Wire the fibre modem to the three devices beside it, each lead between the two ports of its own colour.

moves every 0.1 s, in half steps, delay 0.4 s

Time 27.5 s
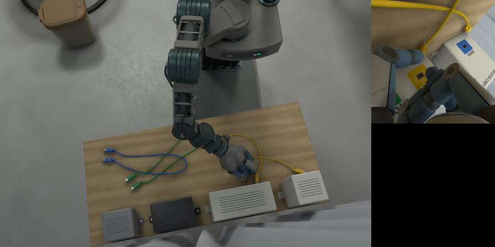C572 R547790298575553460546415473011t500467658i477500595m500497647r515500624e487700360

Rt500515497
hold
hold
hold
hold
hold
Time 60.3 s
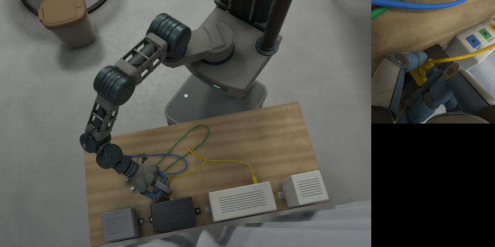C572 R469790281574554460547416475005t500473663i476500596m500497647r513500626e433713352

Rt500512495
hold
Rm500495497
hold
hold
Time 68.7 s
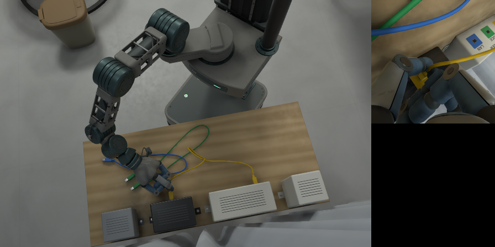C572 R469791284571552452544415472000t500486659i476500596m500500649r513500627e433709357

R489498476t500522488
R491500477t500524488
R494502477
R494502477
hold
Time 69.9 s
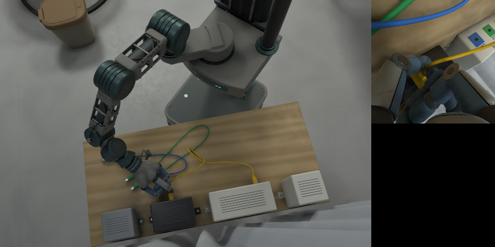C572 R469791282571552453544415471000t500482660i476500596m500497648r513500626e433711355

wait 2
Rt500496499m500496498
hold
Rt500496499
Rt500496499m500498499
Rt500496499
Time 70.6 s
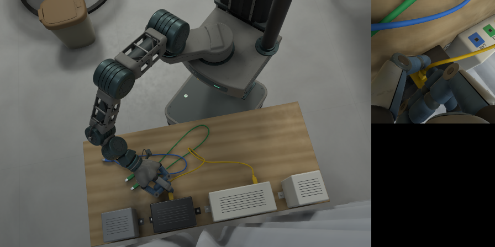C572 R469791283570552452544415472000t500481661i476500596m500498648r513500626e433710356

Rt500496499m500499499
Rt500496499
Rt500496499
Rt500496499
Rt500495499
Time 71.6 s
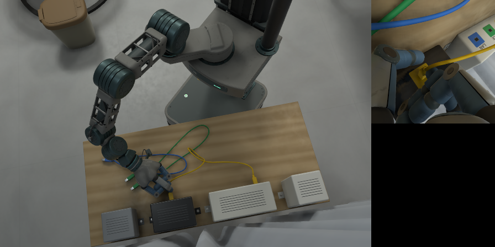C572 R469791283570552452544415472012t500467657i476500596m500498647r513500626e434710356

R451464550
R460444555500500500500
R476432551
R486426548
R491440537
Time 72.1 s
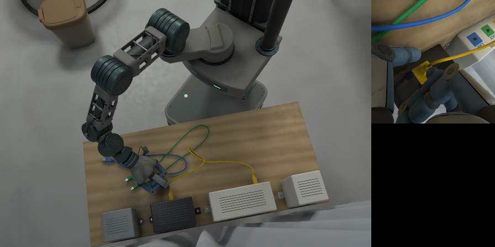C572 R465789287570552451544415472018t500462657i476500596m500498648r513500627e432709359

R496468517
R501492503
hold
hold
Rt500508500i501500509m500506505r501500503
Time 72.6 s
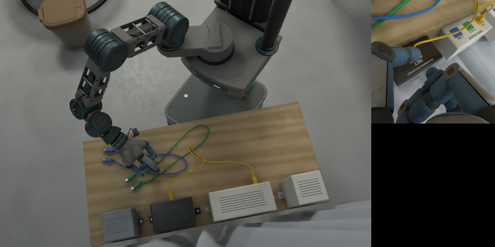C572 R459773298570552451544415472018t500462657i476500596m500498648r513500627e430695372

Ri505500513m500511505r490500511
Ri505500513r489500511
Ri505500513m500509503r488500511
Ri506500513m500510503r487500510
Ri506500513m500510503r487500510
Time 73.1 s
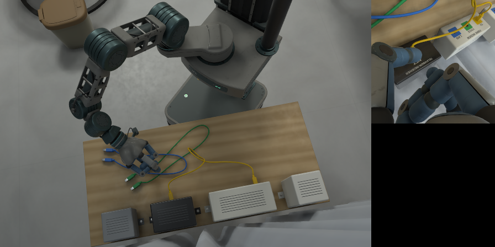C572 R460773298570552452544415472016t500466657i476500598m500501650r513500629e430695372

Ri507500513m500510502r486500509
Ri508500512m500510502r486500508
Ri508500512r485500507
Ri509500512r485500507
Ri510500511r484500505
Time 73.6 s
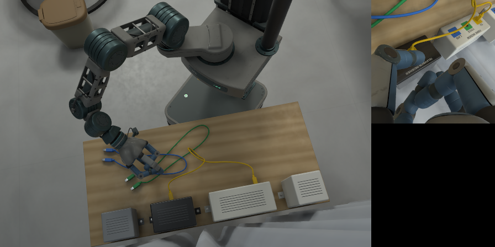C572 R460773298570552452544415472030t500469657i483500613m500518656r493500646e430695372

Ri511500511r484500505
Ri511500510r483500504
R492502505504508500500i512500510r483500503
R479504510513520501500i513500509r483500502
R462504518522534502500i513500509r483500501
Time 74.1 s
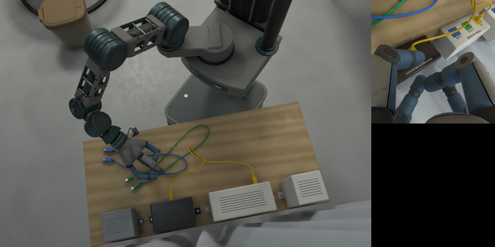C572 R460773298570552452544415472038t500469657i496500631m500526658r471500657e430695372

R449504524528546501500i514500508r483500500
R442506527531554501500i514500507r482500499
R441508529529558500500i515500506r485500499
R443508530526560500500i512500505r489500499
R444508531523560498500i509500504r492500500
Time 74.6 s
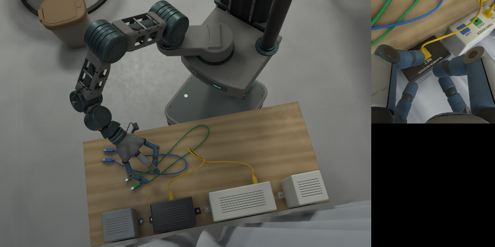C572 R454774301561558446538419456038t500469657i514500645m500526658r445500661e431690376

R444506531518562498500i506500504r494500500e531464537
R445506529517564496500i505500503r494500500e533468533
R447506530512564496500i505500503r494500500
R448508528509564497500i504500502r494500500
R448510528505564496500r494500500
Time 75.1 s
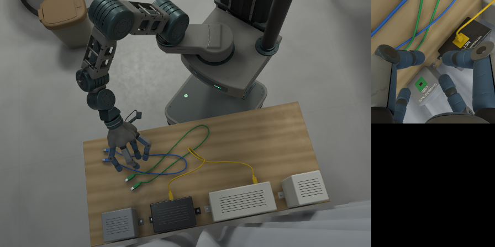C572 R438776308531571437504433426038t500469657i532500653m500526658r426500660e438678387

R451508528502564497500r494500499
R451508528498566496500r494500499
R450510525493566496500r494500499
R452510523489564498500r494500499
R453512525487564499500r494500498
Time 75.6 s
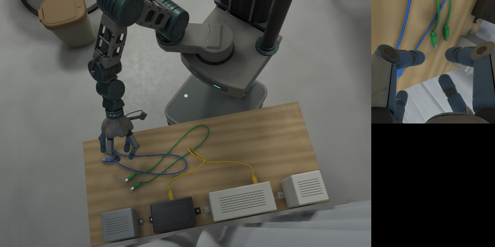C572 R423778316496576435459439432038t500469657i538500657m500526658r417500660e446671393

R454516523484564499500r496500499e519512453
R454520520481562500500e516524442
R461520516480552501500e516534439
R476524508486534500500e510536444
R486520503492518502500e503528462
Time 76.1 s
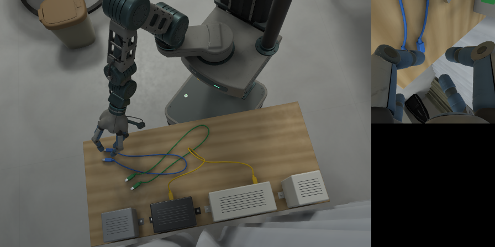C572 R410781323462571441427438471038t500469657i538500657m500526658r408500658e450668387

R493512503e502516482
hold
hold
hold
Rm500493500r497500497
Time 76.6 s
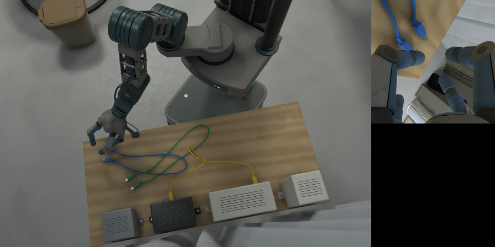C572 R402786326444564448423436504038t500469657i538500657m500526658r406500658e453675376

R500500500500502500500m500486494r500500499
Rm500484493r502500499
Rm500485492r506500501
Rm500486491r506500501
Rm500486490r507500501
Rm500487490r507500501
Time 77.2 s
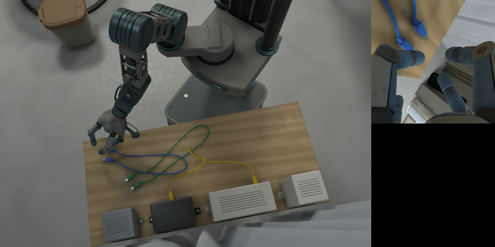C572 R402786326443564448423436504032t500469657i538500657m500520657r405500656e453676375

Rm500487489r507500501
Rm500488489r507500501
Rm500489488r507500500
Rm500490488r506500500
Rm500490487r506500500
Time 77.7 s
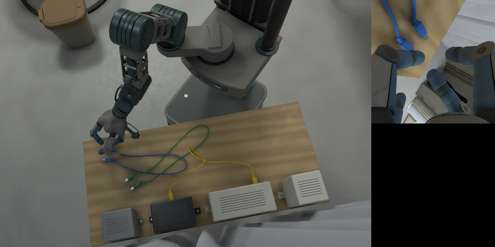C572 R402786326443564448424436505010t500469657i538500657m500498643r415500658e453676374

Rm500491487r506500499
Rt500510502m500494489r516500501
Rt500516497m500497491r517500501
Rt500525488m500499493r509500502
Rt500526485m500499494r515500501
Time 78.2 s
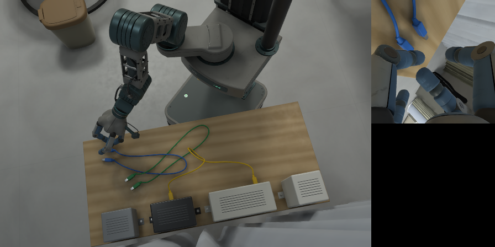C572 R402786326443564448424436505000t500469657i538500657m500482625r424500658e453676374

Rt500523484m500500494r514500500
Rt500520486m500499493r515500499
Rt500519486m500499491r514500499
Rt500517488m500498491r512500500
Rt500516488r511500500
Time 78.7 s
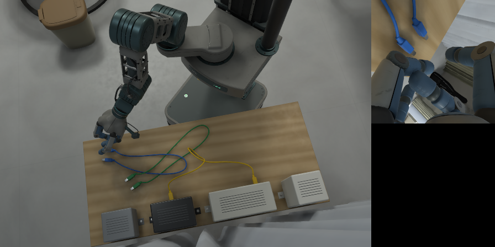C572 R402786326443564448424436505000t500491650i538500657m500476611r442500660e453676374

Rt500514487r512500498
Rt500514487r512500498
Rt500513487r512500497
Rr511500498
Rm500496501r511500498
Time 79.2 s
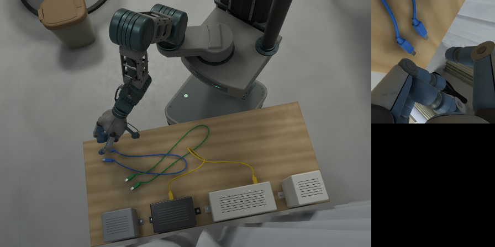C572 R402786326443564448424436505000t500513635i538500657m500478599r463500659e453676374

R504506500m500496500r511500497
R508512503500498500500r511500496
R512518503r511500496e502516497
R515522507502498501500m500495500r511500496
R515524507500498500500r510500496
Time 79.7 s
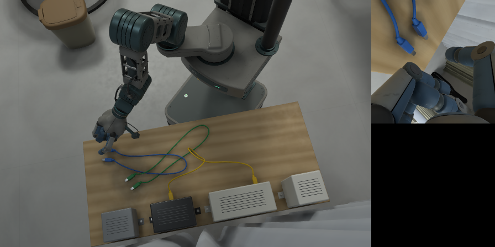C572 R402786326443564448424436505000t500520629i538500657m500481597r480500656e453676374

R516526505501496498500t500507492r510500495
R514528504r508500496
R511526505500498500500
R509528501
R504528500
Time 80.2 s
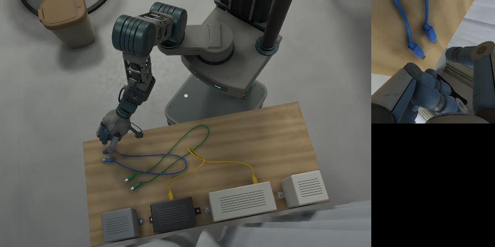C572 R405790328444564448424436503000t500521629i538500657m500482596r496500650e454680371

R502528501
R501524498
R499518497
R500512496
hold
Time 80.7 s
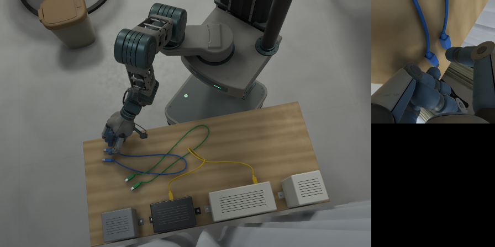C572 R407798328445564447423436502000t500521628i538500657m500482596r502500648e454686365

hold
Rr502500499
hold
Rr503500498
Ri493500502r500500501
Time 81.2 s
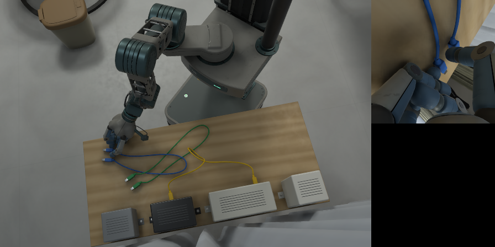C572 R407802328445564447423436502000t500521628i538500657m500482596r503500648e454691362

Rr502500499
Ri493500502r502500498
Ri493500501r503500497
Ri493500501r504500496
Ri493500501r505500496
Ri493500501r506500496
Ri493500501r507500495
hold
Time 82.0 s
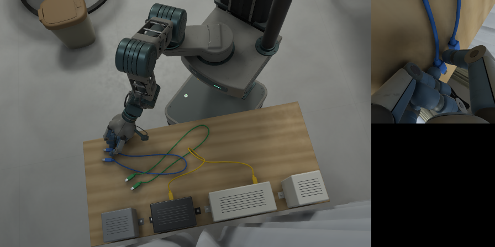C572 R407802328445564447423436502000t500521628i531500660m500482596r503500647e454691362

Ri492500500r508500495
Ri490500498
hold
R500502500
R500498500
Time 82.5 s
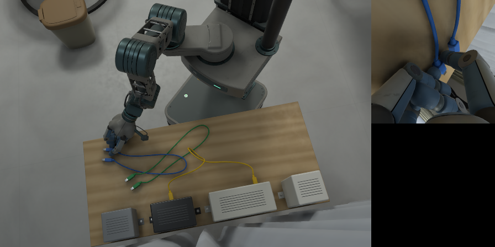C572 R407802328445564447423436502000t500521628i528500663m500482596r503500647e454691362

R500474500
R503446499503498502500r501500498
R516422501511486512500r502500497e529430566
R533414500519472522500r503500496e546432587
R556426498525464528500r506500495e558450580
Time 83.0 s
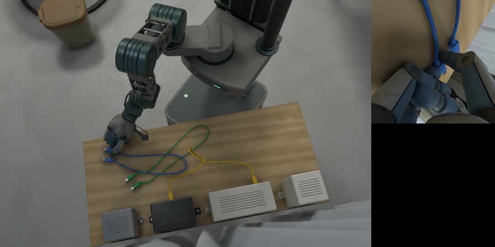C572 R408802328445564447423436502000t500521628i527500664m500482596r503500648e454690362

R576450492526462529500r508500494e570470554
R590476487527462532500r510500494e575494532
R596490488527464532500e577508517
R599500487527464532500e576516511
R599502483527462532500e573514502
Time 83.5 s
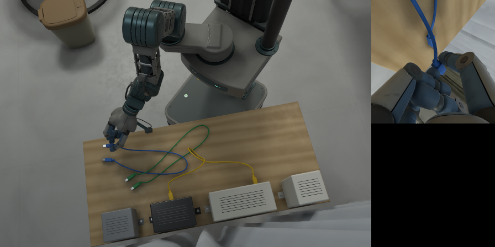C572 R414784328445564445434427482000t500521628i525500663m500482596r501500647e463675378

R598502485525462531500
R596500484525464531500
R596502484526464533500
R596500484526464533500
R595498483526464533500
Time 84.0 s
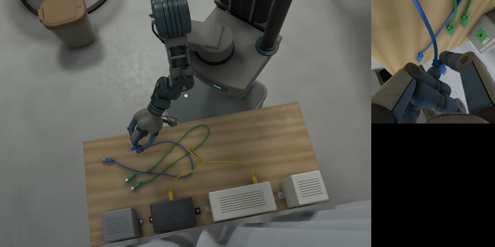C572 R438781324446562443468422446000t500521628i526500664m500482596r503500648e482676383

R596496481526464533500
R596498481525464535500
R597496479525464535500
R595496478525466535500
R596496476525466535500e562504478
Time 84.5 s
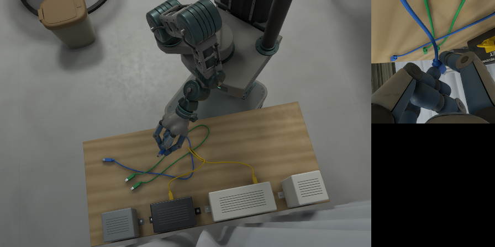C572 R463781320448561440511435425000t500521628i526500664m500482596r503500648e499678381

R595502471525466535500e564508470
R593508463525466535500e571512460
R582520451525466535500
R569530442522468533500
R544534443515476524500
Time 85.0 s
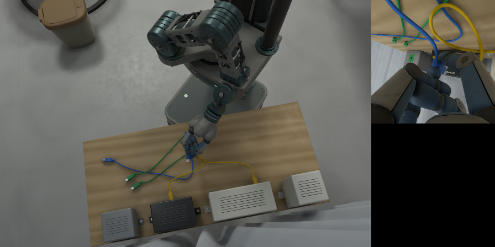C572 R488780314449558437552463423000t500521628i526500664m500482596r503500648e514680378

R523532453509486513500
R511528464504494505500
R505520477
R503510488
hold
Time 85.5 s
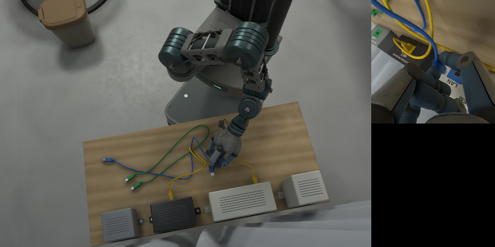C572 R507785302450557435578497437000t500521628i526500664m500482596r503500648e530686366

R498500499
hold
hold
R505502492496504500500
R512504482492508502500
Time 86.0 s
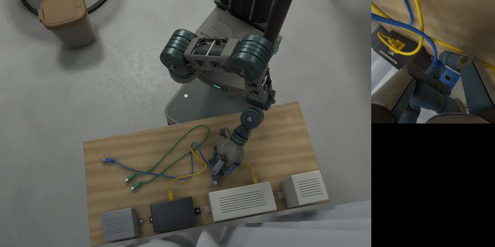C572 R509789296450557435579500439000t500521628i526500664m500482596r503500648e533691361

R515504476492508502500
R515502476494506501500
R507500481
R505500484
R504498486
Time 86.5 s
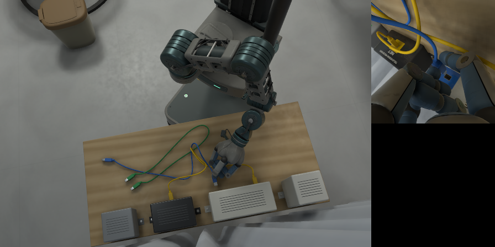C572 R510790294448555434578498437000t500521628i526500664m500482596r503500648e535693359

R502498489
R500500493
hold
Rr501500499
hold
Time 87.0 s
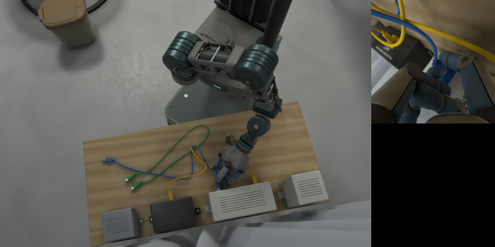C572 R512790289446553435576497435000t500521628i526500664m500482596r503500648e537696356

Rr502500498
Ri483500494r504500497
Rr505500496
Rr507500496
Rr509500495
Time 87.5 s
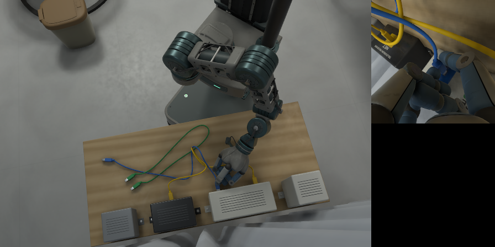C572 R512790288446553435576497435000t500521628i526500664m500482596r502500648e537696356

Rr510500494
Rr510500494
hold
hold
hold
